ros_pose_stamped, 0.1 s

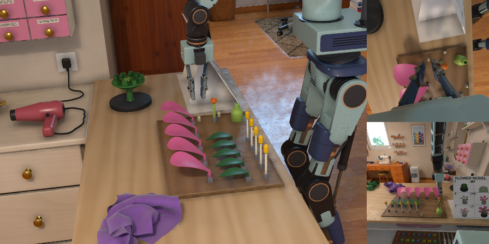R 490 142 894, 2 -16 -99, -99 -10 0, 22. Base. Camera 650 1708 1527, -6 -90 -42, -99 10 -7
pose: {position: {x: 0.4898, y: 0.1423, z: 0.8938}, orientation: {x: 0.740, y: -0.667, z: 0.061, w: 0.054}}
gripper: {position: 0.0223}
base: {forward: 0.0000, left: 0.0000, turn_left: 0.000}

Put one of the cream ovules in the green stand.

pose: {position: {x: 0.4911, y: 0.1385, z: 0.8968}, orientation: {x: 0.653, y: -0.752, z: 0.058, w: 0.063}}
gripper: {position: 0.0228}
base: {forward: -0.0001, left: -0.0001, turn_left: 0.000}
